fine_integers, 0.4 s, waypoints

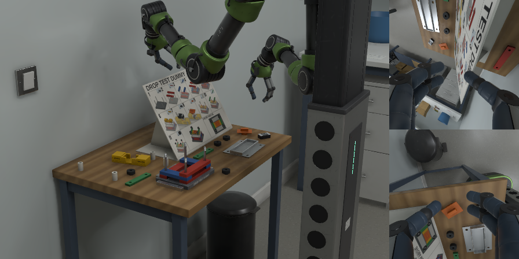R 347 -406 137, 0 0 -100, -100 6 0, 38, tips 0 -28 145, 12 27 146, -12 27 146. L 569 -101 308, -36 -44 -82, 92 -4 -38, 30, tips 0 24 146, 12 -23 147, -12 -23 147. Base. Camera -677 1771 848, 49 -80 -34, -85 -52 0
34732,-40609,13674,-21483,22876,51,3764,0,-2801,14520,1151,2671,14646,-1151,2676,14648,56886,-10083,30820,20434,21445,-9193,2955,0,2383,14569,1151,-2287,14663,-1152,-2276,14672,0,0,0

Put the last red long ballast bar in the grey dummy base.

34781,-40614,13659,-21489,22881,44,3722,0,-2734,14547,1151,2640,14638,-1152,2645,14640,61054,-12830,29581,18909,22063,-11283,2994,0,2409,14575,1152,-2317,14711,-1152,-2303,14731,-2,4,-4
